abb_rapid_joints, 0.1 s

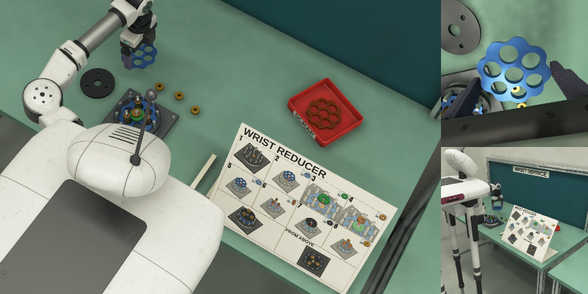R joints -80 102 87 90 79 93 80, 693 313 102, 0 0 -100, 100 -1 0, 102. Torso joints 594. Base. Camera -302 -385 1791, 44 18 -88, 50 -86 7
MoveAbsJ [-80.5,101.5,86.7,89.9,78.5,93.2,80.4], vmax, fine, tool0;
g_MoveTo 102.5;
Set_torso [594.1];
Set_base [0.0,0.0,0.0];

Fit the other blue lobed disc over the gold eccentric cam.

MoveAbsJ [-86.1,103.3,83.4,99.3,75.6,94.3,76.0], vmax, fine, tool0;
g_MoveTo 92.5;
Set_base [-0.2,0.1,0.0];
